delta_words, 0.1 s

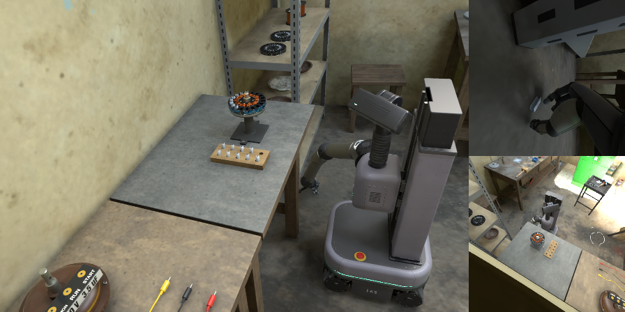R 345 1570 1620, 47 88 -4, 9 0 100, 23, tips 13 15 104, 13 64 105, 6 37 62, -8 33 56. Base. Camera 1586, -7 61 79, 99 11 0

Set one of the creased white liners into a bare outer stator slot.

R up 1 away 2 tipaway 1 ccw 3t500500500i500500500m500500500r500500500 B500500500
